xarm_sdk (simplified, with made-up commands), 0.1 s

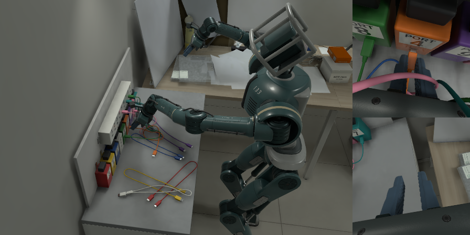R 461 -409 261, 57 0 -82, 0 -100 1, 22. L 675 -16 44, 57 0 -82, 0 -100 0, 12. Base. Camera 318 1189 1175, 9 -75 -65, -99 -13 2
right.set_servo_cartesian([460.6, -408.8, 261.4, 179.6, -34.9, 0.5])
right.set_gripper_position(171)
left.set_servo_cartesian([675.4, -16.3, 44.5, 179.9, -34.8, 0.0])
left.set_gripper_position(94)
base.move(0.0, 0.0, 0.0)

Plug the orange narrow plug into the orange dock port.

right.set_servo_cartesian([461.0, -408.8, 261.1, 179.6, -34.9, 0.5])
left.set_servo_cartesian([682.4, -16.3, 43.5, 179.9, -34.9, 0.0])
left.set_gripper_position(1)
